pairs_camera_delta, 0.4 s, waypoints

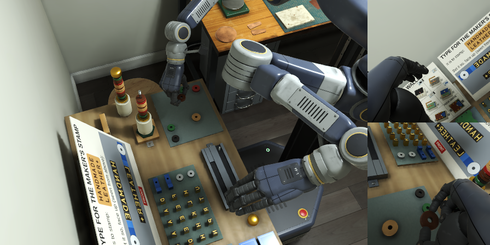R -7 -82 1355, 25 62 75, -45 76 -48, 15, tips 18 26 107, 17 67 108, 7 45 65, -10 42 57, -22 41 52. L 151 150 805, -25 55 79, 95 -1 31, 96, tips 15 12 123, 21 -106 124, 4 -106 125, -13 -107 122, -28 -104 102. Base. Camera 2022, 0 -53 -85

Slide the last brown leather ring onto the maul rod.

R: position x=-76 y=-32 z=-141 rotation rx=+0.3 ry=+4.2 rz=+6.2 grip=-15 thumb thumb_x=+0 thumb_y=+3 thumb_z=-2 index index_x=+1 index_y=-5 index_z=-2 middle middle_x=+0 middle_y=+0 middle_z=+0 ring ring_x=+0 ring_y=-1 ring_z=+0 little little_x=+1 little_y=-1 little_z=+0 | L: position x=+0 y=+0 z=+0 | base forward=+0 left=+0 turn_left=+0.0
